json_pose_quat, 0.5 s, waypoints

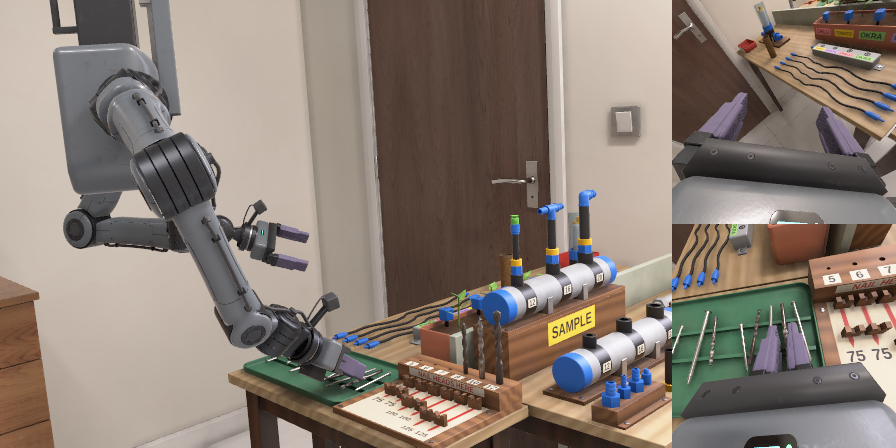R 388 -299 819, 70 43 -57, 53 -85 0, 13. L 375 181 957, 94 -1 -35, -19 -85 -50, 94. Base. Camera 143 -1583 1294, 18 97 -15, 98 -19 -7
{"right": {"position": [0.388, -0.299, 0.819], "rotation": [0.128, -0.853, -0.244, -0.444], "gripper": 0.013}, "left": {"position": [0.375, 0.181, 0.957], "rotation": [0.154, -0.788, 0.230, -0.551], "gripper": 0.094}, "base": [0.000, 0.000, 0.000]}

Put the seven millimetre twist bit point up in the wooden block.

{"right": {"position": [0.404, -0.290, 0.806], "rotation": [0.127, -0.853, -0.243, -0.443], "gripper": 0.000}}
